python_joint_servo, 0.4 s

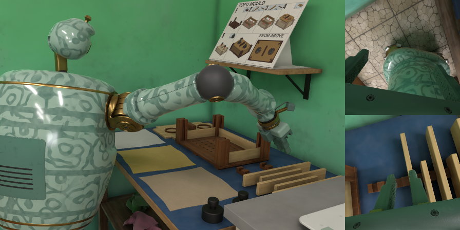R joints 62 127 -69 104 -107 46 33, 328 -728 932, 39 -45 -80, -77 -64 -1, 23. L joints 1 5 -20 128 61 -148 81, 324 165 638, 0 0 -100, 0 -100 0, 110. Torso joints 193. Base. Camera -833 -595 1307, 95 22 -23, 23 -97 2
right.servo_j([1.074, 2.211, -1.203, 1.818, -1.864, 0.796, 0.575])
right.gripper.move(0.023)
left.servo_j([0.020, 0.094, -0.341, 2.235, 1.061, -2.591, 1.412])
left.gripper.move(0.110)
torso.move(0.193)
base.move(0.000, 0.000, 0.000)

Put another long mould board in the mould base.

right.servo_j([1.079, 2.135, -1.258, 1.717, -1.883, 0.723, 0.579])
